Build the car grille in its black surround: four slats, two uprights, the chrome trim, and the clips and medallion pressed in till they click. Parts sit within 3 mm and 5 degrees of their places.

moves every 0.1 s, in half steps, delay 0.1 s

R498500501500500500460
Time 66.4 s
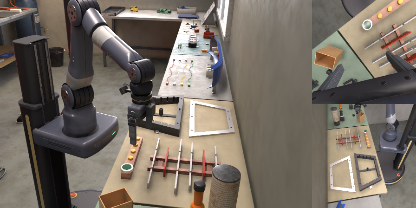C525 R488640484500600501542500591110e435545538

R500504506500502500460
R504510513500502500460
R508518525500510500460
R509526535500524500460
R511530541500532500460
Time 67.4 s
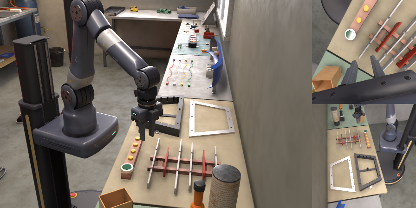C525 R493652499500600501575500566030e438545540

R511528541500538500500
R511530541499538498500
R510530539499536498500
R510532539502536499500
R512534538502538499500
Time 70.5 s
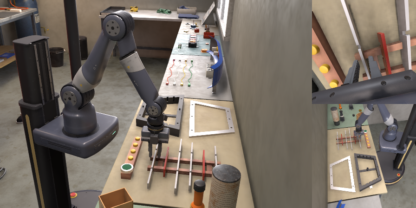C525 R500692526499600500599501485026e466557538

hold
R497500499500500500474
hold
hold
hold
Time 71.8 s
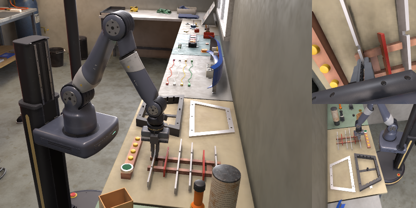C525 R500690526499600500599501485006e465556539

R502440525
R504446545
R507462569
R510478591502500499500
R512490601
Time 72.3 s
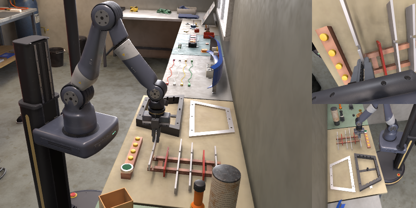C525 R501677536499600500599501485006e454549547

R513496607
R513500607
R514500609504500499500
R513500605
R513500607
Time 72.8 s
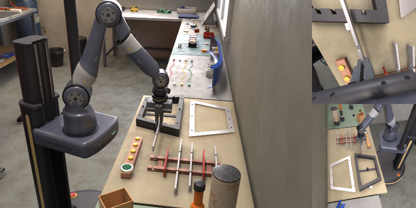C525 R505675564499600500599501485006e455549559

R511500608
R511500608
R513500607504500499500
R513500605
R513498605
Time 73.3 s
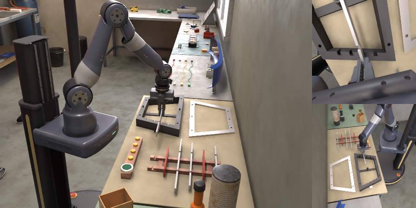C525 R509675593499600501599501485006e458552572

R513498605
R513502605504500499500
R512504603
R512508589
R509512573
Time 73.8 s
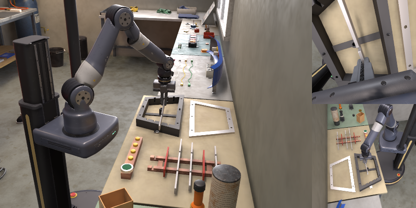C525 R512676622500600502599500485005e462559587

R506512553
R503510535
R502506518
R501502510
R499500503
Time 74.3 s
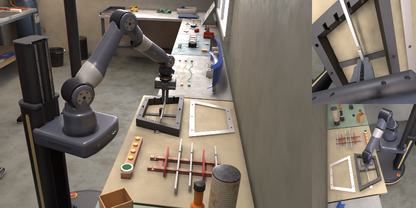C525 R514679636500600503599500485005e465564594

hold
hold
hold
R501498502500502500500
R501500504500504500500
R501504502
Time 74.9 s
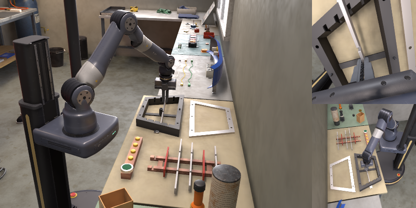C525 R515679637500600503599500485005e465565595

R500510500
R497514499
R497516499
R497514497
R498514494
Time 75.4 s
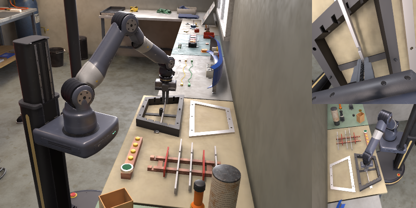C525 R515682637500600501599500484005e466566596

R498514494
R497518499502502499500
R498524501500502500500
R498528501498502501500
R498524501
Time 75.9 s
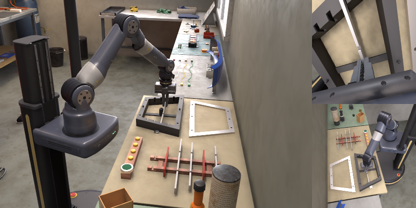C525 R515686636500600500599500484006e468569598

R499518503502502499500
R498512501
hold
hold
R498510501503502501511
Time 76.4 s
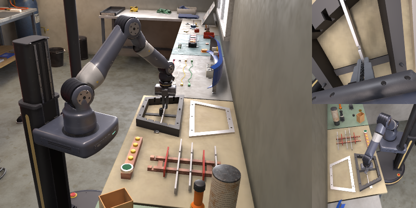C525 R515689636500600498599500484005e469570599

R498504501
R500488500
R499472496
R499458496
R499448492500500500510
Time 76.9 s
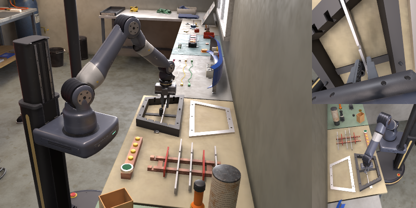C525 R515686637499600499599501483016e468569599

R502448472
R504458448
R505474423
R505488406
R509494396
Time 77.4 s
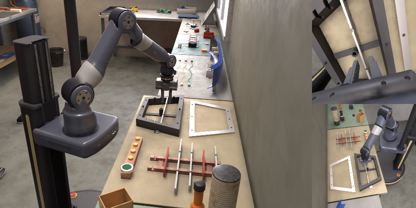C525 R515676624499600500599501484026e464561590

R510498394
R509500390
R507500393
R508498394500498500500
R507500393
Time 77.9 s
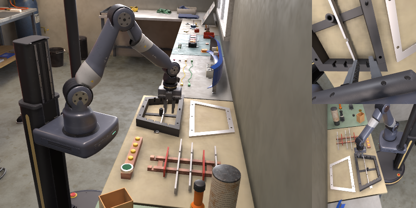C525 R518676595499600500599501484026e464556575

R507500393
R507500393497500499500
R507498393
R507498393
R507498393
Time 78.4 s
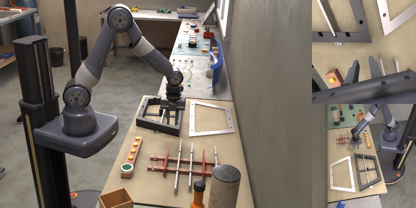C525 R520676566500600500599500484026e464554562

R507500393
R507500393498498501500
R506500395
R506504395
R507508397
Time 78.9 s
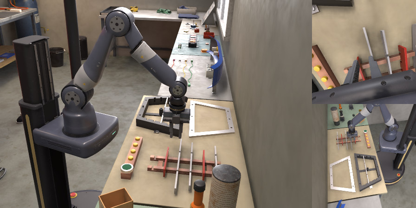C525 R522676537499600500599501485026e466555549

R505516410
R504522427
R503520451
R501516470
R501512483500500500500
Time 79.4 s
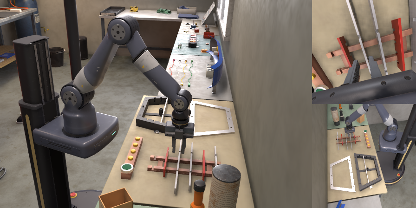C525 R524681517499600500599501485026e470560538

R499508492
R499502496
hold
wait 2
R498508501
R498518501
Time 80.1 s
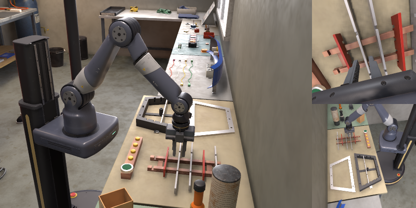C525 R524682516499600500599501485026e471561536

R497532499
R497540499
R497536499
R500524500
R500510500
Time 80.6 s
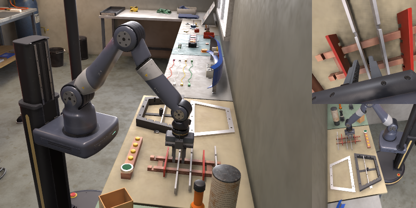C525 R524691515499600500599501485026e476566534

R498502501
R498498501499500498474
hold
R497498499500500500500
hold
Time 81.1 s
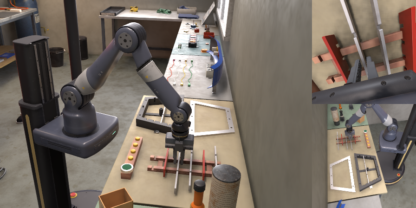C525 R524692516500600500599500485012e477566534

hold
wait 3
R498490501
R498476501
R499458503
R499444509
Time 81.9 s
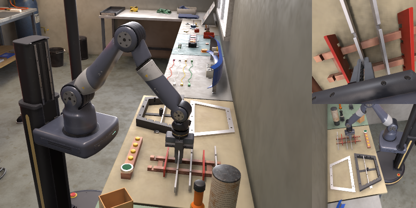C525 R524690516499600500599501485006e476565534

R498440526
R496446547
R498460572
R498476593
R498492604502500499500
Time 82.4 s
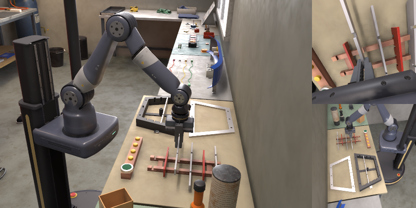C525 R524676526499600499599500485006e468557542

R498496610
R496498611
R495498609
R496500606504500501500
R497500608
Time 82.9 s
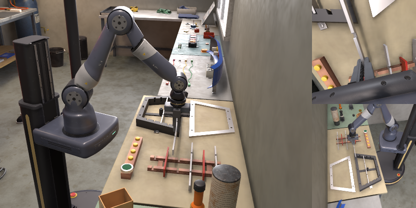C525 R524675555500600500599500485006e466555556

R498498610
R498498610
R497498608502500499500
R496498606
R495498609
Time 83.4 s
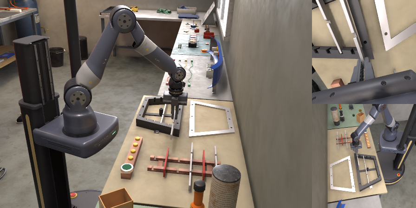C525 R523675585499600501599501485006e467556569

R496500606504500499500
R496500606
R496504604
R496508594
R497512577
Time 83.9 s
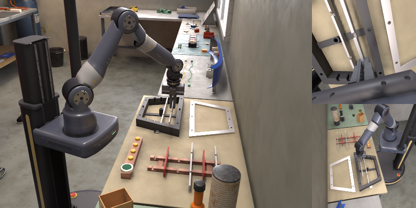C525 R523676614500600502599500485006e468561583

R498512553
R498510534
R498506520
R499504511
hold
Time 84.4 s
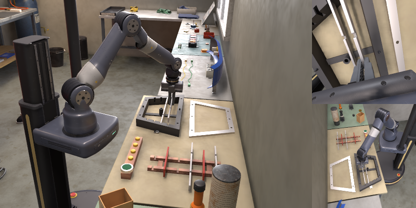C525 R523679628500600502599500485006e469565591

hold
hold
hold
R499502498
R499508496
R499512496
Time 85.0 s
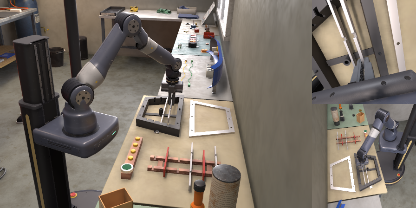C525 R523680629500600502599500485006e470566591

R499514498
R499512496
R498510494
R498512494
R497516497
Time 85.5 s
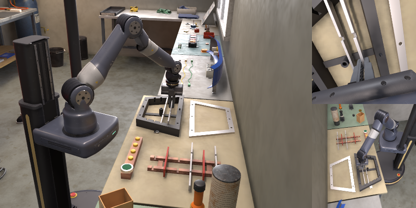C525 R523684628500600502599500485006e471567592

R497522499498500501500
R498524501496500501500
R498520501496500501500
R498514501
R500506500497500499500
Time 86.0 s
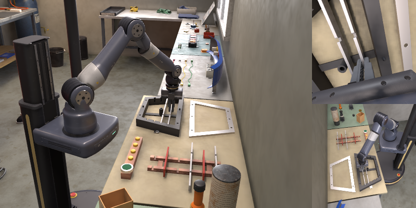C525 R523690628499600500599501486006e473571594

hold
hold
hold
R497500499500500500510
hold
hold
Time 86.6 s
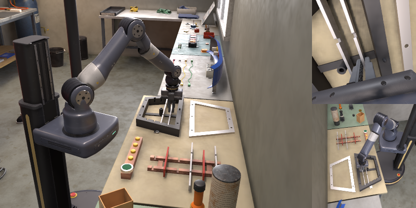C525 R523690628499600499599500485014e474572595

R499498498
R499492498
R499482498
R499468498
R499452496
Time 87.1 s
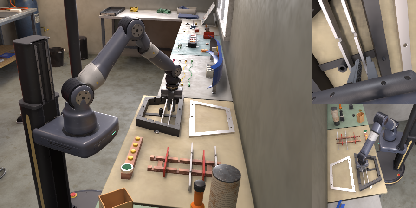C525 R523688628499600499599500486016e473571594

R501446483500500500510
R503450463
R508464439
R511480417
R513490403
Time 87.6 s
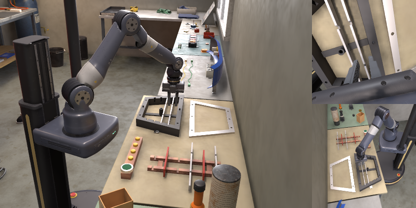C525 R524676618500600499599500486026e469563587

R513496397
R514498393
R513500391
R514500395
R514498395
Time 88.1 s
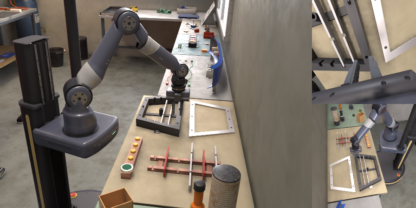C525 R528676590499600500599501486026e469559574

R514498395
R514498393
R513500395
R512500393
R514500393
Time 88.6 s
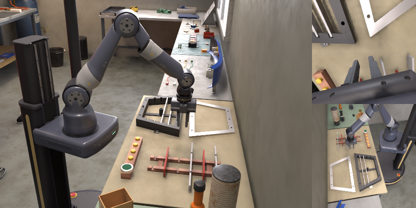C525 R532676561499600500599501486026e471558560

R514498395
R513500395
R513506395
R511512404
R510518419
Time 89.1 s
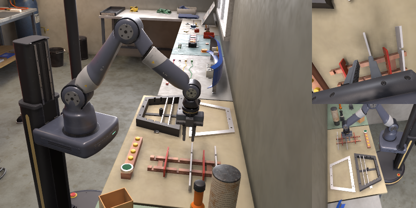C525 R536677533499600500599501486026e474561546

R506520441
R504520461
R503514476
R500508487
R498504494
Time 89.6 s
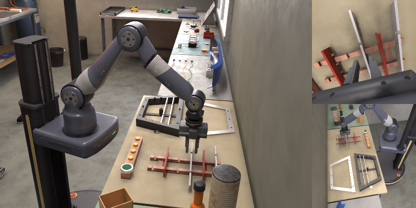C525 R538682520499600500599501486026e478566538

hold
hold
hold
R500506500
R500518500
R498532501
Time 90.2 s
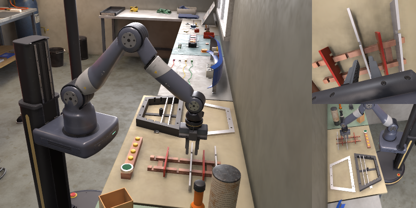C525 R538684520500600500599500486026e479567538

R498540501
R500534500500502500500
R498524501
R498510501500500500500
hold
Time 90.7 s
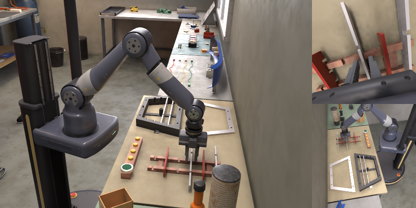C525 R538692520499600500599501485026e483571537

hold
R497498499500500500475
hold
hold
hold
hold
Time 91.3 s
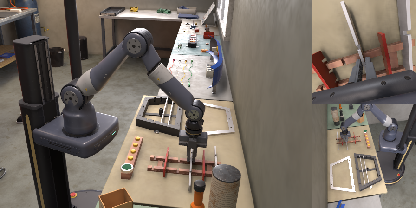C525 R538692520499600500599501485007e483572537

hold
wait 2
R498490501
R498478501
R499460503
R496446508
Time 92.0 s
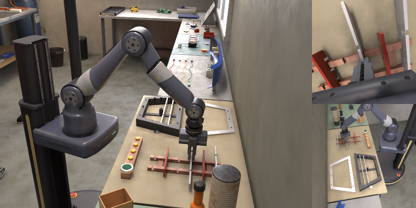C525 R538689520499600500599501485005e482571537

R490440522
R486442542
R481458565
R475476586502500499500
R472490595
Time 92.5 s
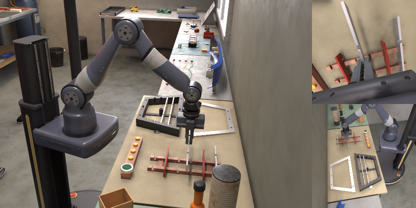C525 R535676532499600499599501485005e474562544

R470496602
R470498604
R470498602
R470498602502500499500
R470498602504500501500
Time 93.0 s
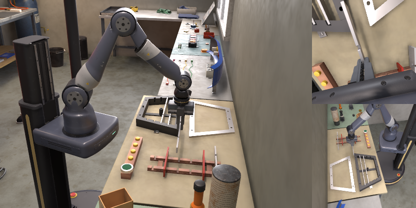C525 R527675560499600500599501485005e469557557

R470498602
R470498602
R470498602
R470500602502500499500
R470500602
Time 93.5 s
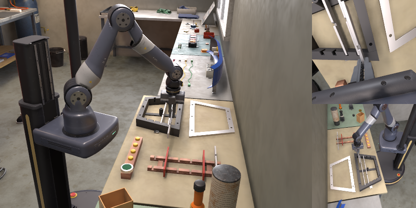C525 R520675588499600501599501485005e465555569

R469498600
R470498602502500499500
R471498600504500499500
R470500602
R472504597
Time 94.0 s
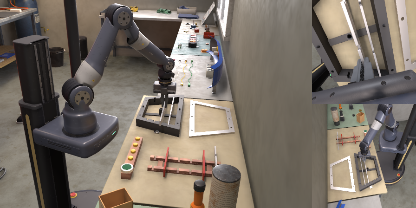C525 R512675616500600502599500485005e461556582

R475508586
R478510570
R485510551
R490510533
R493506517
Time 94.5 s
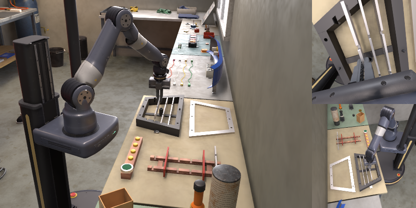C525 R506678636500600502599500485005e460561593

R496504508
R499502503
hold
hold
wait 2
R499502498
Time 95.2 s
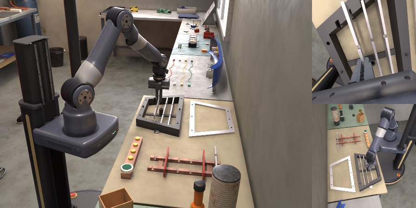C525 R506679638500600503599500485005e461562595

R499508498502498499500
R499514498
R499514498
R498512494
R498510492500500500500
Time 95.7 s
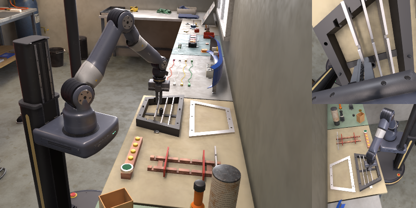C525 R506683637500600503599500485005e462563596

R498512494
R497516499498500501500
R498522501496500501500
R498526501496500499500
R500522500496500499500
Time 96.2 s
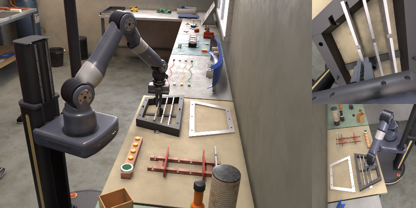C525 R506687637499600501599501486005e464565598

R500514500
R500506500498500501500
hold
hold
R497500499500500500511
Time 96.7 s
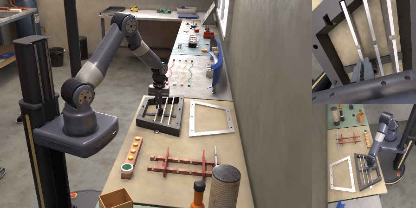C525 R506690637499600499599500485005e465568600

hold
hold
R499498498
R499496498
R499488498
